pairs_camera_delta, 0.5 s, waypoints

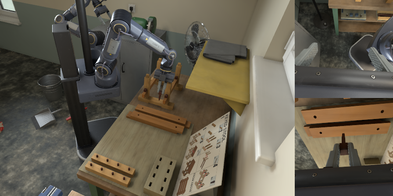R 81 -42 1195, -18 90 41, 93 29 -24, 17. L -321 -626 1642, 51 80 31, -43 55 -72, 110. Base. Camera 928, 5 -78 -62

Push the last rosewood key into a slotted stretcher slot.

R: position x=+28 y=-145 z=+149 rotation rx=+0.3 ry=-0.1 rz=+0.9 grip=-17 | L: position x=+0 y=+0 z=+0
